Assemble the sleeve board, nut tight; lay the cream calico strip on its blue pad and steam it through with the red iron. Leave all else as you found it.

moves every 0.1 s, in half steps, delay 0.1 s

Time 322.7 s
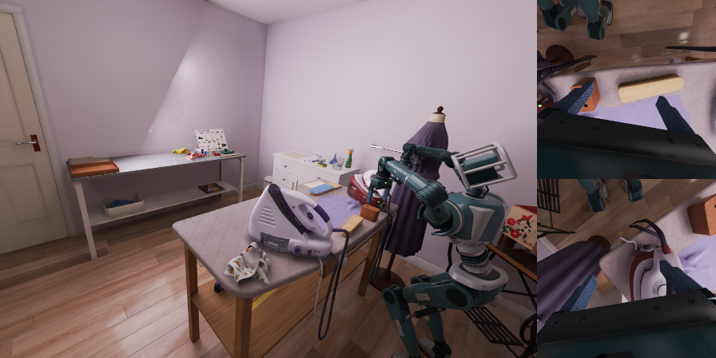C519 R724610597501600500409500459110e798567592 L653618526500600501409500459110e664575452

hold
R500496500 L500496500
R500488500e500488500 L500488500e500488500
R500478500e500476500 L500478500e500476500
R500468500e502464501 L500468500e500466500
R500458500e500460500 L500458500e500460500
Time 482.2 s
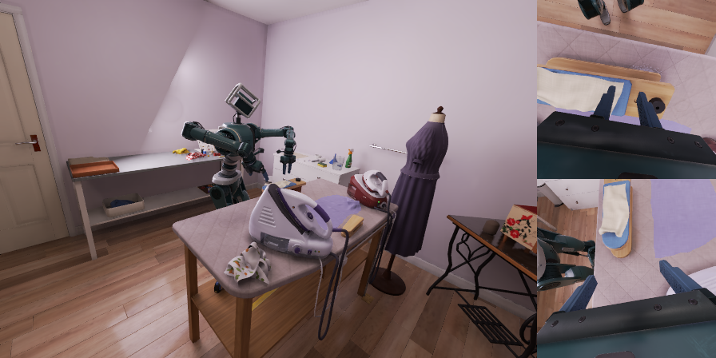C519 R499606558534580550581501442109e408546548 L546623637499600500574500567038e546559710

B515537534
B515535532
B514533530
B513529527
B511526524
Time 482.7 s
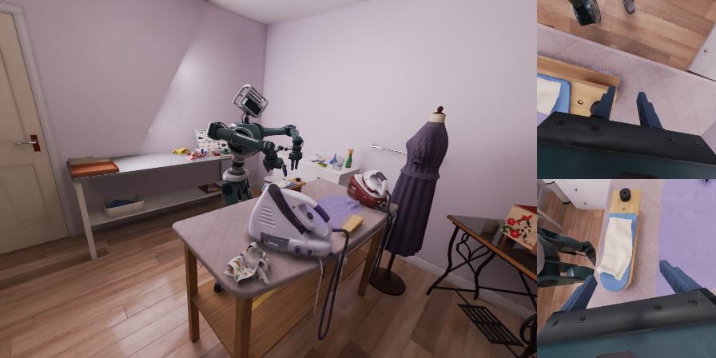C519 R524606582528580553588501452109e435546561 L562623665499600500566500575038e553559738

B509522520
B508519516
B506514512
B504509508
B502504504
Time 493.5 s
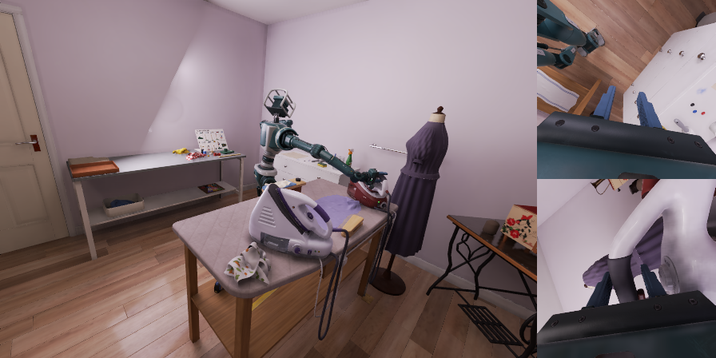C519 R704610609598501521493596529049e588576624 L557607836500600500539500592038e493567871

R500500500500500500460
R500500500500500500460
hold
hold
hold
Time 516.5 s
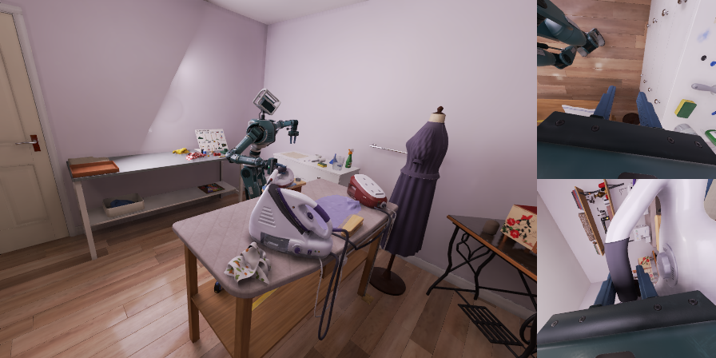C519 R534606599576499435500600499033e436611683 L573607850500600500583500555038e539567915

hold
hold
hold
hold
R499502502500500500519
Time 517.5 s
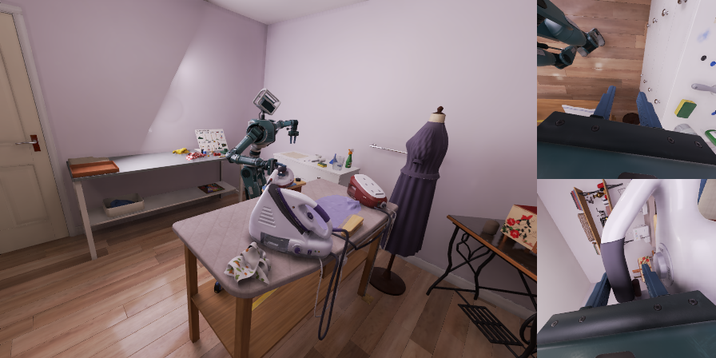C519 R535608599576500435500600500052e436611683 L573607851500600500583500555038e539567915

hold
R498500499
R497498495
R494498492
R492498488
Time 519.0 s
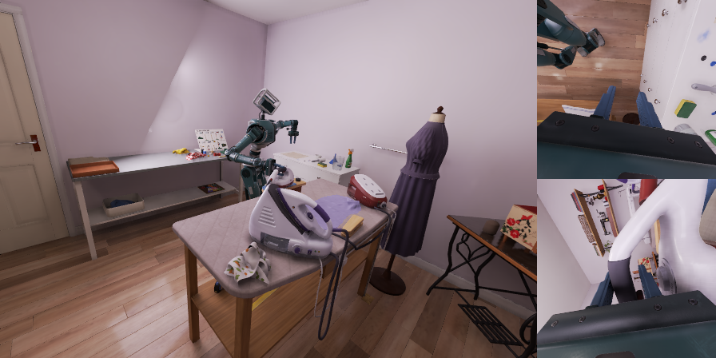C519 R532607595576500435500600500037e434607681 L573607851500600500583500555038e539567915

hold
hold
hold
hold
R500502500
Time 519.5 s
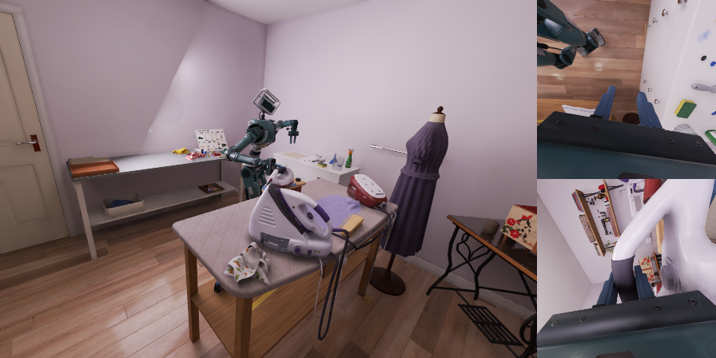C519 R532606595576500435501600500028e434607681 L573607851500600500583500555038e539567915

R500494500
R500476500
R500456500
R500436500498498499500
R502430501500494497500
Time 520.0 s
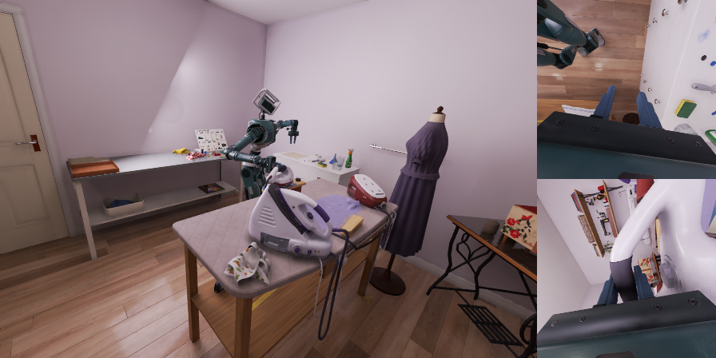C519 R531600594576502435498600501026e432601679 L573607850500600500583500555038e539567915

R504424498501488496500
R505430494502486494500
R505432491502484494500
R502436491503484497500
R505436494503484497500e510414482
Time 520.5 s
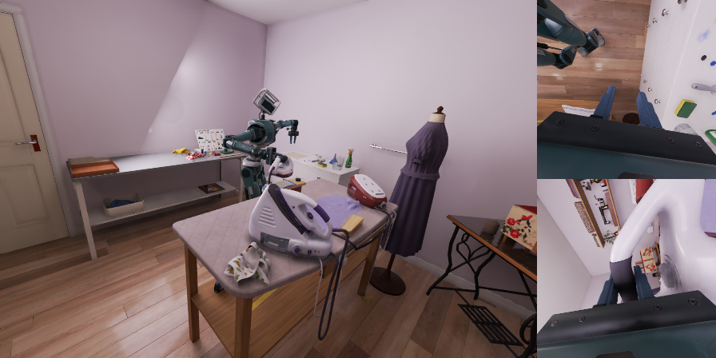C519 R532584592584502446500600503026e430575672 L573607850500600500583500555038e539567915

R506436492504484495500e517434488
R505428491504480495500
R503428490504480495500
R502440494502486494500
R500458497502492494500
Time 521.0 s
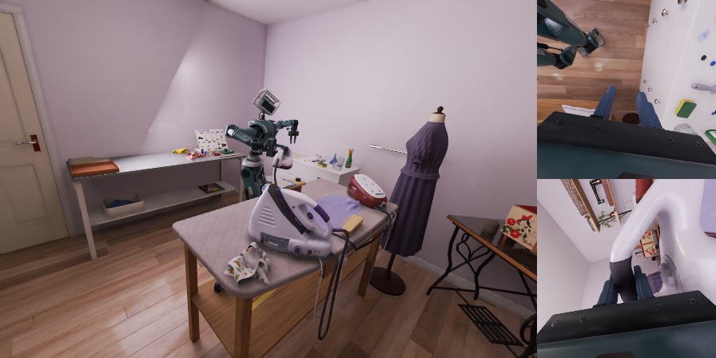C519 R534571590592502461500600506026e435560669 L573607850500600500583500555038e540568915

R498476499
R499486502501500498500
hold
hold
R499494502503500497500
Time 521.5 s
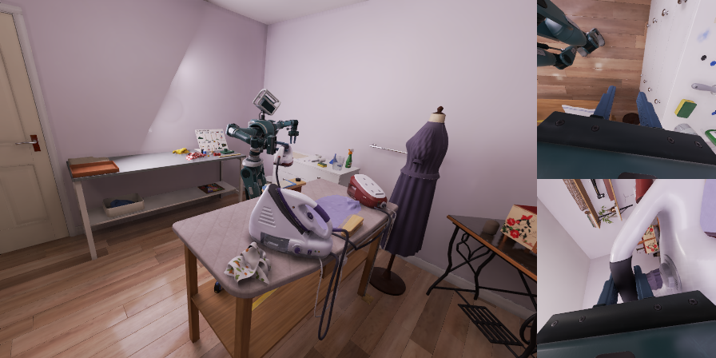C519 R534568589593502463501600506026e437558669 L573607850500600500583500555038e539568915

hold
hold
hold
B501499502
B503495507
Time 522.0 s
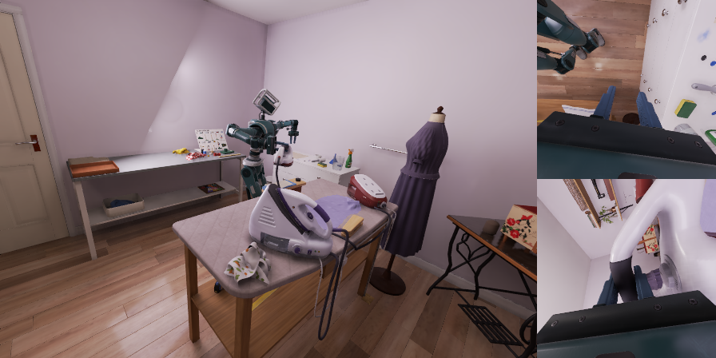C519 R534568589593501463502600507026e437559669 L573607850500600500583500555038e539568915

B505490515
B508485523
B512480530
R500494503 B515476537
R502494501504500498500 B517473543
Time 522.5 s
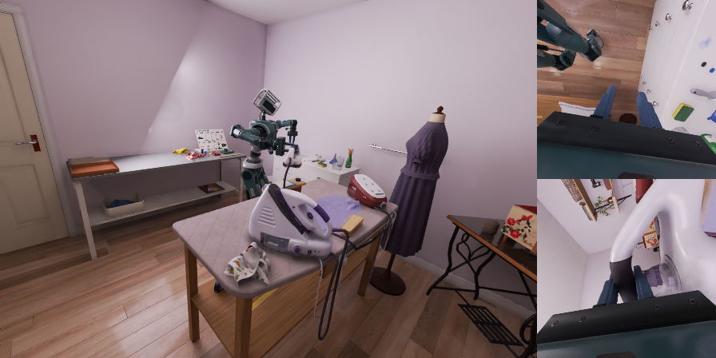C519 R555568585596501472501600507026e451558655 L570607849500600500578500563038e530568910

B518470548
B520467551
B521465554
R499496502 B522464556
B522465556
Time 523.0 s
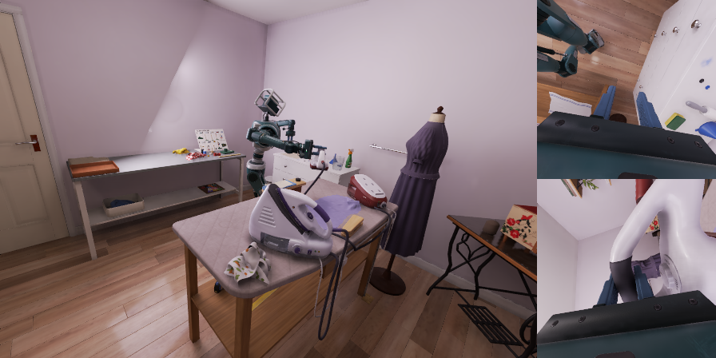C519 R596568583599501489500600508026e477558636 L564607845500600500566500576038e516568900

B522465555
B522466554
B520468550
B518470547
B516473542
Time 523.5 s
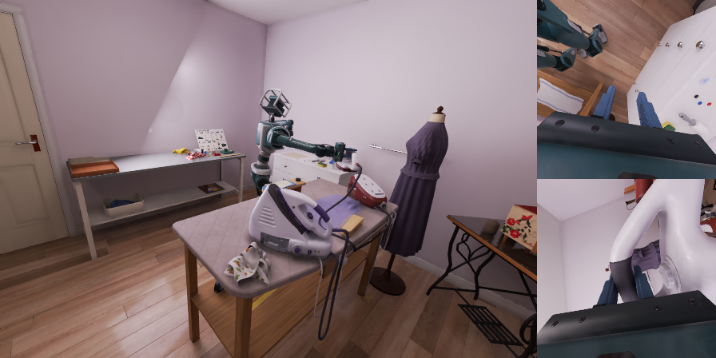C519 R642568589600501509498600507026e516558617 L559607840500600500549500587038e500568884

B514478536
B511482528
B508486522
B505491514
hold
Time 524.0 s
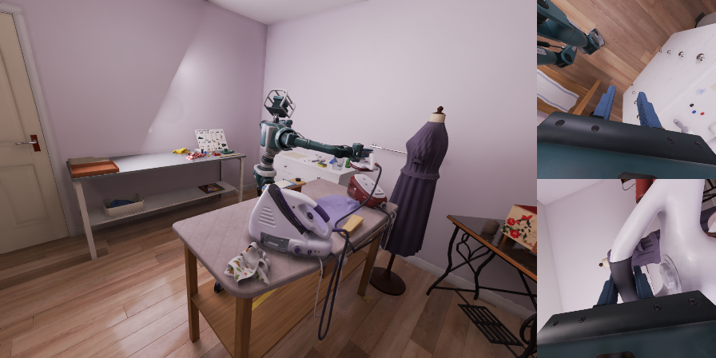C519 R668568597598501521497600507026e541558610 L556607836500600500539500592038e492568872

hold
hold
hold
hold
hold
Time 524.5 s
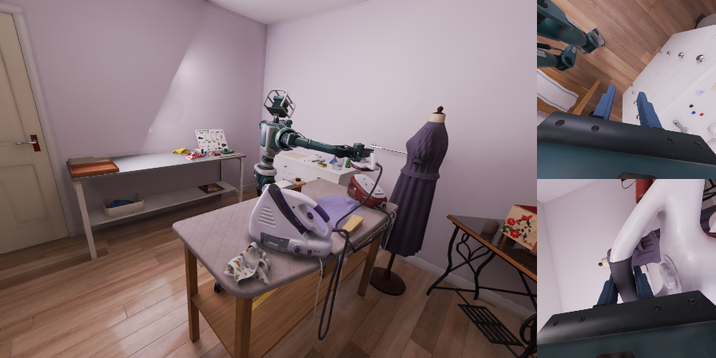C519 R668568598598501521497600507026e543558610 L556607837500600500539500592038e492568872

hold
hold
hold
hold
hold
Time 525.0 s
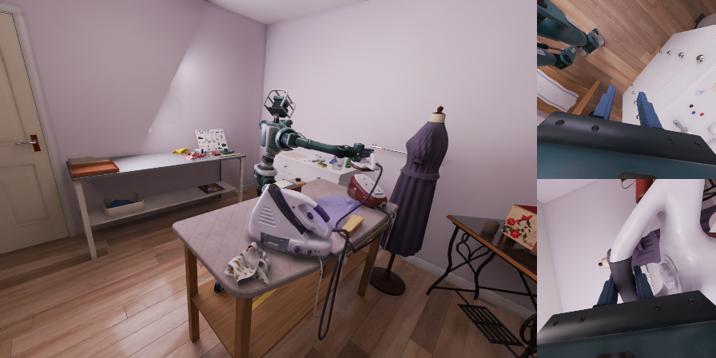C519 R668568598598501521497600507026e543558610 L556607836500600500539500592038e492568872

hold
hold
hold
hold
hold
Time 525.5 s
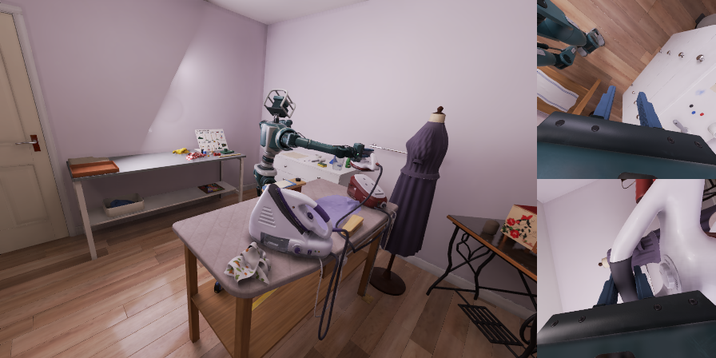C519 R668568598598501521497600507026e543558610 L556607836500600500539500592038e492568871

hold
hold
hold
hold
R511496506
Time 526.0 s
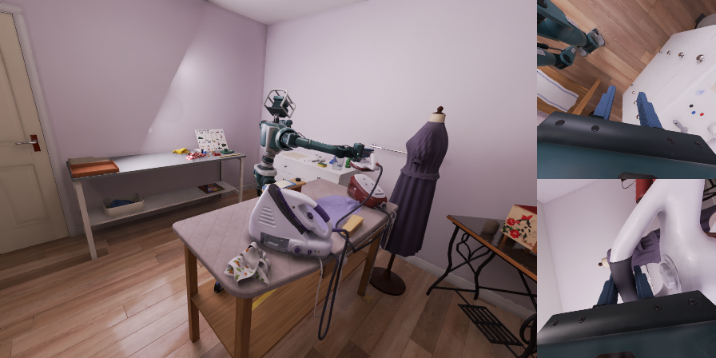C519 R668568598598501521497600507026e543558610 L556607836500600500539500592038e492568871

R525500510504500501500
R546504520507500501500
R562506525510500500500
R572508529512500502500
R575508528509500502500
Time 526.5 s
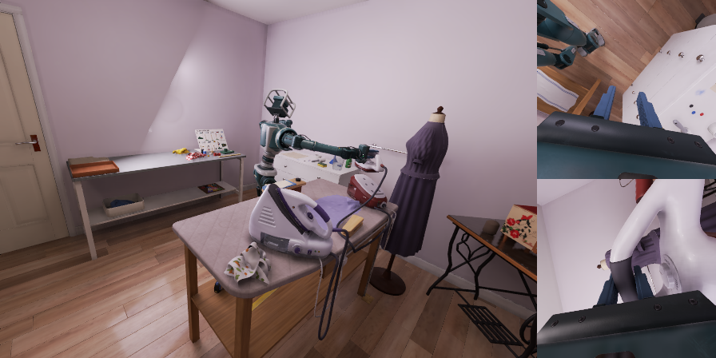C519 R680570602598501521497599511026e552561610 L556607836500600500539500592038e492568872

R575508528509500502500
R572510529512502502500
R565516525512502502500
R556522520512500502500
R537536512512500502500
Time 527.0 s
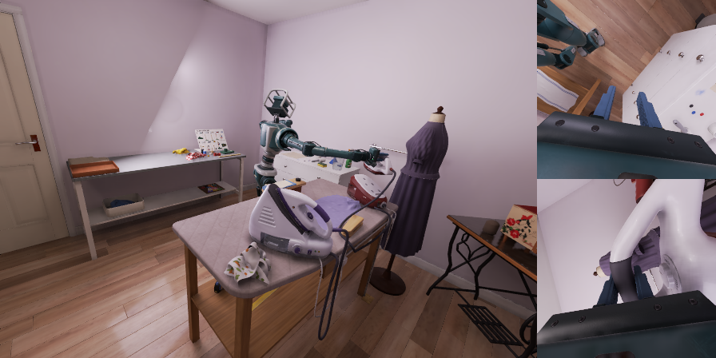C519 R700576609598501520495598517026e571572614 L556607837500600500539500592038e492568872

R519550505513500500500
R506564499512500502500
R500566497512500502500
R498566496512500502500
R497560497512500502500
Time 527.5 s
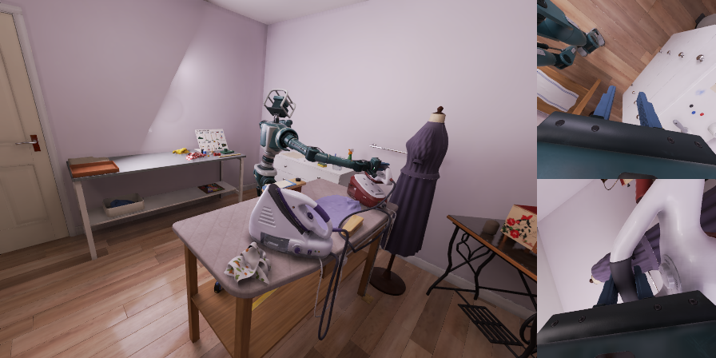C519 R704593609598501520494597525026e578580618 L556607836500600500539500592038e492568872

R497544497
R498522499507500501500
R497506500
R497500503
hold
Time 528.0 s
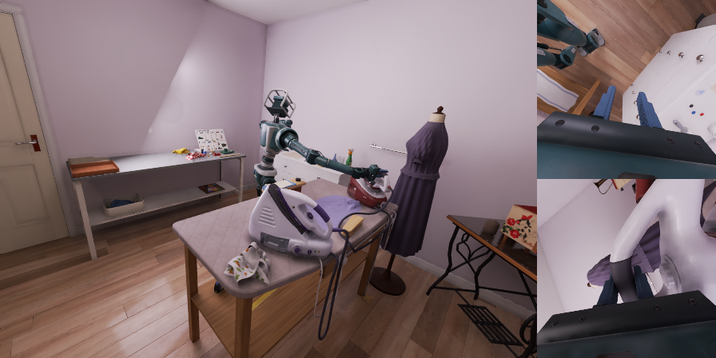C519 R704602608598501521493596529026e581586621 L556607836500600500539500592038e492568872

hold
hold
hold
hold
R495490503506500499500
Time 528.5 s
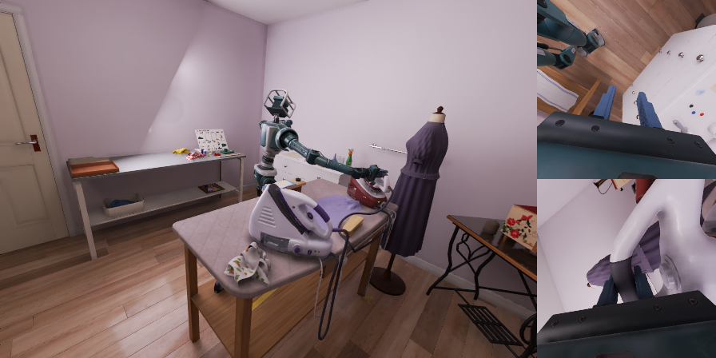C519 R704603608598501521493596529026e581586621 L556607836500600500539500592038e492568872

R495488503
hold
hold
hold
R497498503
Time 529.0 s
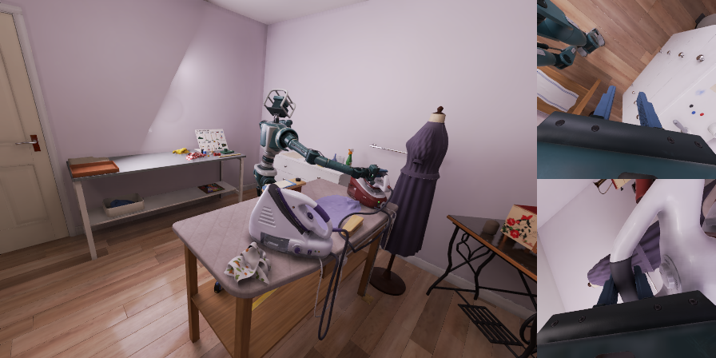C519 R704602608598501521493595529026e580586620 L556607836500600500539500592038e492568872

R496504505
R496512507
R496516507
R496514507504502501500
R495510506
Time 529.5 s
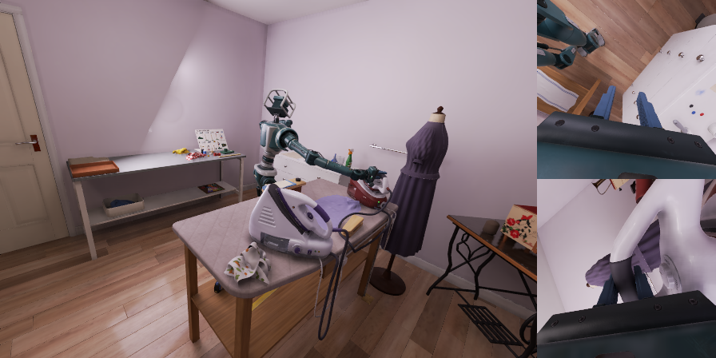C519 R704606609598501520493595530026e580588621 L556607836500600500539500592038e492568872

R498512506e502500501
R499514504497498500500
R500514503
R499514502
R500512500
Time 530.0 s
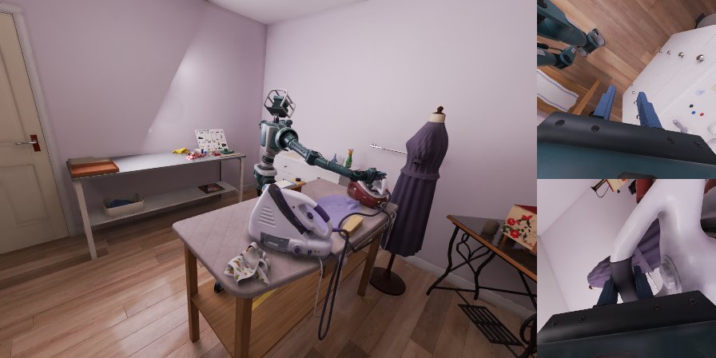C519 R703608609598500520493594535026e580588621 L556607837500600500539500592038e492568871

R500510500
hold
hold
R500508500493500499500
R501508498496500499500
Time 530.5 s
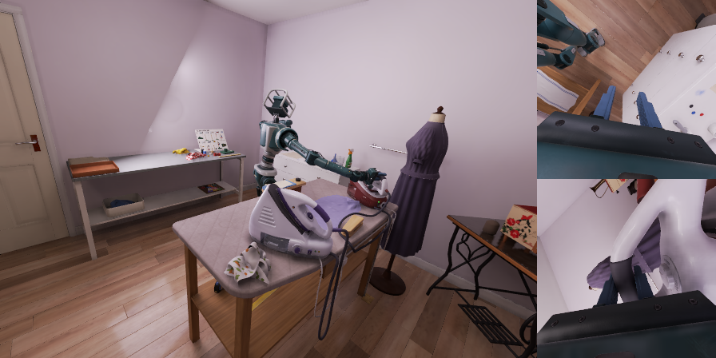C519 R704608609598501520492593535026e581588621 L556607837500600500539500592038e492568872

R500508497498500499500
R500506497500500497500
R500504497501498498500
hold
R500504500503500500500
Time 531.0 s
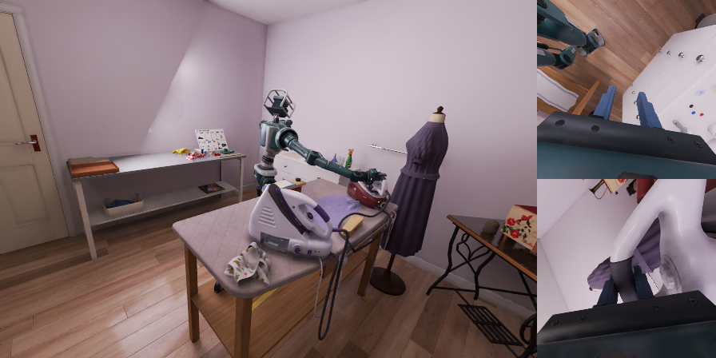C519 R704609608598501520491593536026e582588622 L556607837500600500539500592038e492568871

hold
hold
hold
hold
R500496500504500501500
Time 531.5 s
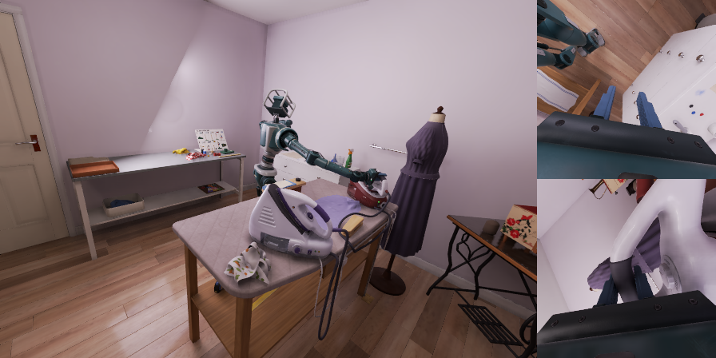C519 R704609608598501520491593536026e582588622 L556607837500600500539500592038e492568872

hold
hold
hold
hold
hold
